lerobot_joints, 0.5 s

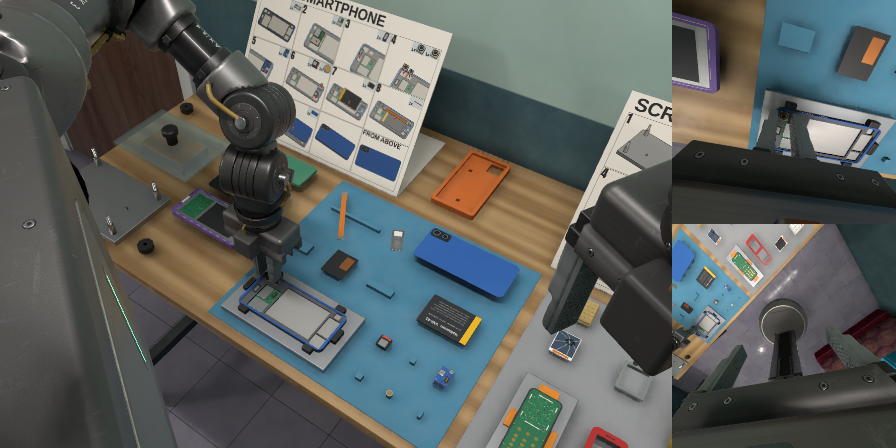R joints 129 17 -85 120 -84 41 -163, 375 -95 482, 0 0 -100, 0 -100 0, 110. L joints 78 67 -123 119 -52 -24 -16, 319 428 37, 0 0 -100, 49 -87 0, 18. Torso joints 830. Base. Camera 162 -170 787, 29 62 -73, 90 -43 -1
{"right_j1.pos": 129.1, "right_j2.pos": 17.2, "right_j3.pos": -84.9, "right_j4.pos": 120.2, "right_j5.pos": -83.8, "right_j6.pos": 40.5, "right_j7.pos": -163.0, "right_grip.pos": 100, "left_j1.pos": 78.3, "left_j2.pos": 67.3, "left_j3.pos": -123.3, "left_j4.pos": 119.0, "left_j5.pos": -51.7, "left_j6.pos": -23.9, "left_j7.pos": -16.0, "left_grip.pos": 16, "t1.pos": 829.8, "forward.pos": 0.0, "left.pos": 0.0, "turn_left.pos": 0.0}

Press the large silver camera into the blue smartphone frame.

{"right_j1.pos": 129.1, "right_j2.pos": 17.2, "right_j3.pos": -84.9, "right_j4.pos": 120.2, "right_j5.pos": -83.8, "right_j6.pos": 40.5, "right_j7.pos": -163.0, "right_grip.pos": 100, "left_j1.pos": 77.5, "left_j2.pos": 66.8, "left_j3.pos": -123.3, "left_j4.pos": 119.3, "left_j5.pos": -51.2, "left_j6.pos": -24.8, "left_j7.pos": -15.5, "left_grip.pos": 0, "t1.pos": 829.9, "forward.pos": -0.1, "left.pos": 0.0, "turn_left.pos": 0.0}
